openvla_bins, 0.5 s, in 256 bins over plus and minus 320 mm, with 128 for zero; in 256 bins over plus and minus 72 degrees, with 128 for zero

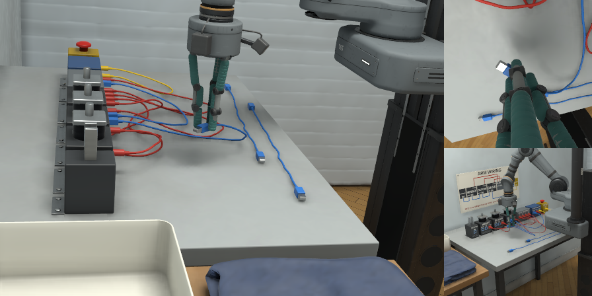R -29 -53 1201, -9 93 37, -61 -34 71, 20. Base. Camera 495, 10 -92 -37

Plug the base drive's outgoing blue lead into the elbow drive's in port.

81 126 133 123 175 147 32 128 128 128
